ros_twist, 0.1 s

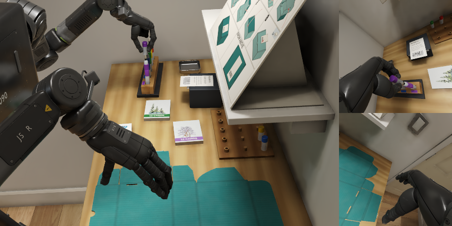R 406 -199 262, 0 0 -100, 100 0 0, 96, tips 15 -12 123, 21 106 124, 4 106 125, -13 107 122, -28 104 102. L 251 563 183, 0 0 -100, -85 -52 0, 9, tips 16 -34 124, 24 -59 125, 7 -57 125, -10 -42 56, -21 -42 51. Base. Camera 598 -794 807, -17 83 -54, 99 17 -5

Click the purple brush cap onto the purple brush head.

right_twist: {linear: {x: 0.000, y: 0.000, z: 0.000}, angular: {x: 0.00, y: 0.00, z: 0.00}}
right_gripper: {position: 0.096}
right_thumb: {thumb_x: 0.000, thumb_y: 0.000, thumb_z: 0.000}
right_index: {index_x: 0.000, index_y: 0.000, index_z: 0.000}
right_middle: {middle_x: 0.000, middle_y: 0.000, middle_z: 0.000}
right_ring: {ring_x: 0.000, ring_y: 0.000, ring_z: 0.000}
right_little: {little_x: 0.000, little_y: 0.000, little_z: 0.000}
left_twist: {linear: {x: 0.002, y: 0.000, z: -0.076}, angular: {x: 0.00, y: 0.00, z: 0.00}}
left_gripper: {position: 0.000}
left_thumb: {thumb_x: 0.000, thumb_y: 0.000, thumb_z: 0.000}
left_index: {index_x: 0.000, index_y: 0.000, index_z: 0.000}
left_middle: {middle_x: 0.000, middle_y: 0.000, middle_z: 0.000}
left_ring: {ring_x: 0.000, ring_y: 0.000, ring_z: 0.000}
left_little: {little_x: 0.000, little_y: 0.000, little_z: 0.000}
cmd_vel: {linear: {x: 0.000, y: 0.000}, angular: {z: 0.00}}
